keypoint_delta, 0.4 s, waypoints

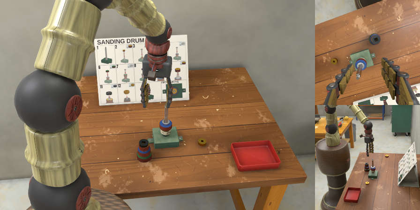R 4 745 916, 0 100 1, -99 0 16, 68. Camera 1783, 1 64 77, 100 -1 0

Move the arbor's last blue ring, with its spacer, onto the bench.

R537536539500500499500500498
